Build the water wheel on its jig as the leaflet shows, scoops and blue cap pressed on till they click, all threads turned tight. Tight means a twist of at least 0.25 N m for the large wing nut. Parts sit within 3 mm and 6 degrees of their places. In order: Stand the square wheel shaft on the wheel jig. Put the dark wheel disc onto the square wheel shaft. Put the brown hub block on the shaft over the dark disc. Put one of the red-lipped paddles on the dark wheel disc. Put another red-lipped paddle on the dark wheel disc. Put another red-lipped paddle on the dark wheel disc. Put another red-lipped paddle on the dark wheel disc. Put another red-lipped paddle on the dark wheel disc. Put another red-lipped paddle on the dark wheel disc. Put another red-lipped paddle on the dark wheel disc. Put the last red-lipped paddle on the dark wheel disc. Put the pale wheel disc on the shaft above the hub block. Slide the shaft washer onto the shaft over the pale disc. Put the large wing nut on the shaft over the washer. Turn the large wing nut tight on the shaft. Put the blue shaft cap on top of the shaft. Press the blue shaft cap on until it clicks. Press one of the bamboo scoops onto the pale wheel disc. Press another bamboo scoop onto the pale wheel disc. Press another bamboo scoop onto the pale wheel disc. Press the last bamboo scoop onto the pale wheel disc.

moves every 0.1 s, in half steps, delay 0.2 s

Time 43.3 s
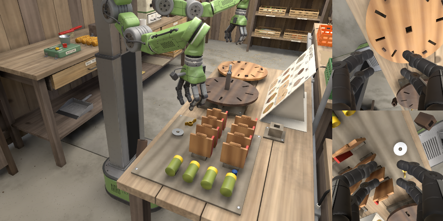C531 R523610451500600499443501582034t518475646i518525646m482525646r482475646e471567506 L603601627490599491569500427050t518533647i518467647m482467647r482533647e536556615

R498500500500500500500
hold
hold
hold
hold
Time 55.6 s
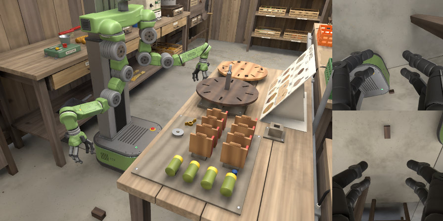C531 R390729511519598491546500589067t518458646i518541647m482542647r482458646e418677582 L568702705490599491569500428050t518533647i518467647m482467647r482533647e502657693

R500534500e500530500 L498534500e500532500
R500540500e500534500 L498540500e498538500
R500540500e500536500 L500540500e500540500
R498540500e500538500 L500538500e500538500
R498536500e500538500 L500534500e500536500
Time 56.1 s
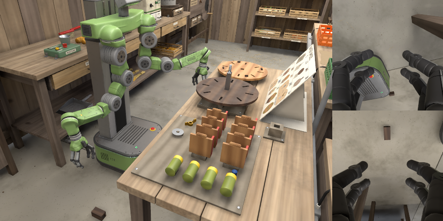C531 R390739511519598491546500589067t518458646i518541647m482542647r482458646e418684582 L568712705490599491569500428050t518533647i518467647m482467647r482533647e502664693

R498536500e500538500 L498536500e500538500
R500538500e500538500 L498538500e500540500
R500538500e500538500 L498538500e500538500
R500536500e500538500 L500536500e500536500
R498538500e500538500 L500538500e500538500
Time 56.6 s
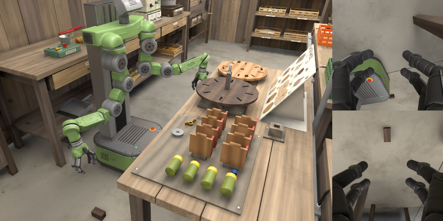C531 R390749511519598491546500589067t518458646i518541647m482542647r482458646e418694582 L568722705490599491569500428050t518533647i518467647m482467647r482533647e502675693

R500538502e500538500 L500536500e500538500
R500536502e500538500 L499536502e500536500
R500534500e500536500 L500536502e500536500
R498536500e500536500 L500536500e500538500
R500538500e500536500 L500536500e500538500
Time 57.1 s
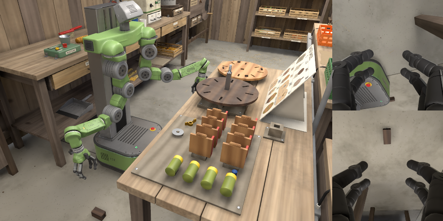C531 R390759511519598491546500589067t518458646i518541647m482542647r482458646e418705583 L568732705490599491569500428050t518533647i518467647m482467647r482533647e502685693

R500534500e500536500 L498534500e500536500
R500534500e500536500 L498534500e500536500
R498538500e500536500 L500536500e500536500
R498536500e500536500 L500536500e500536500
R500534500e500536500 L500536500e500536500
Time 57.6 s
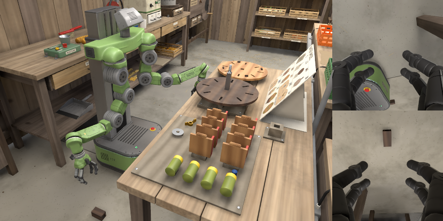C531 R390769511519598491546500589067t518458646i518541647m482542647r482458646e418715582 L568742705490599491569500428050t518533647i518467647m482467647r482533647e502695693

R500534500e500536500 L498534500e500536500
R500536500e500536500 L498534500e500536500
R500534500e500536500 L500534500e500534500
R500536500e500536500 L500536500e500536500
R498534500e500534500 L500532500e500534500
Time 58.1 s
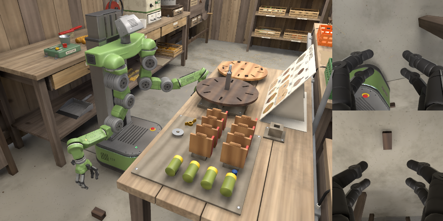C531 R390779511519598491546500589067t518458646i518541647m482542647r482458646e418724582 L568752705490599491569500428050t518533647i518467647m482467647r482533647e502705693

R498536500e500534500 L498534500e500536500
R500532500e500534500 L498534500e500534500
R500534502e500536500 L500536502e500534500
R500532500e500534500 L500532502e500534500
R500534500e500534500 L500532500e500534500
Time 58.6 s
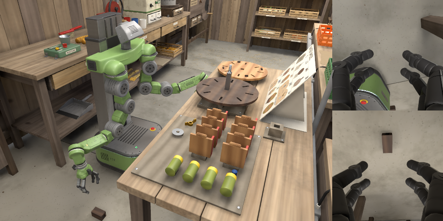C531 R390788511519598491546500589067t518458646i518541647m482542647r482458646e418734582 L568761705490599491569500428050t518533647i518467647m482467647r482533647e502715693

R500536500e500534500 L500534500e500536500
R500534500e500534500 L500532500e500534500
R500532500e500534500 L498532500e500532500
R500532500e500534500 L498532500e500532500
R498532500e500534500 L500534500e500534500
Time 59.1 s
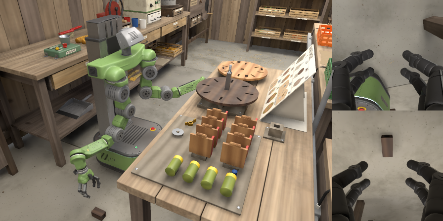C531 R390798511519598491546500589067t518458646i518541647m482542647r482458646e418743582 L569770705490599491569500428050t518533647i518467647m482467647r482533647e502724693

R498532500e500532500 L500532500e500534500
R500530500e500532500 L500530500e500532500
R500534502e500532500 L500532500e500532500
R500532500e500532500 L500532500e500532500
R500530500e500532500 L498530500e500532500
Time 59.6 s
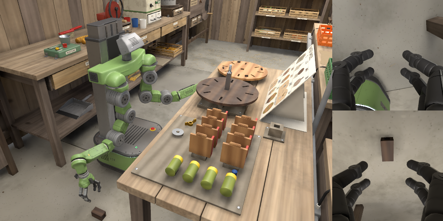C531 R390806511519598491546500589067t518458646i518541647m482542647r482458646e418752582 L568779705490599491569500428050t518533647i518467647m482467647r482533647e502733693

R500532500e500532500 L498532500e500532500
R500532500e500532500 L500530500e500532500
R500532500e500532500 L500530500e500532500
R500530500e500532500 L500530500e500532500
R500530500e500532500 L500532500e500532500
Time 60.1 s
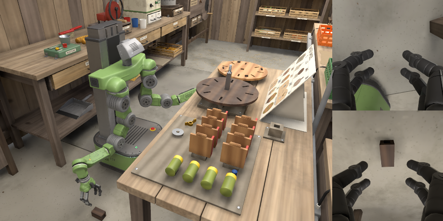C531 R390815511519598491546500589067t518458646i518541647m482542647r482458646e418761582 L568788705490599491569500428050t518533647i518467647m482467647r482533647e502741693

R500528500e500530500 L500528500e502530501
R500522500e498528499 L500522500e502526501
R498516500e498524499 L500514500e500518502
Re498514499 L498508500e500510500
R500502500 Le500502500
